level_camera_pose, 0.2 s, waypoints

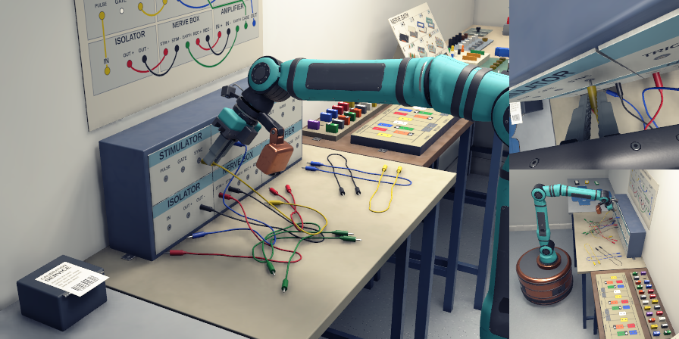R -104 579 1475, -61 79 -5, 48 41 78, 10. Camera 760, -1 38 93, 100 2 0
R474645619439579495548541578010

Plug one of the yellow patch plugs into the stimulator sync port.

R473645619439579496547540578000
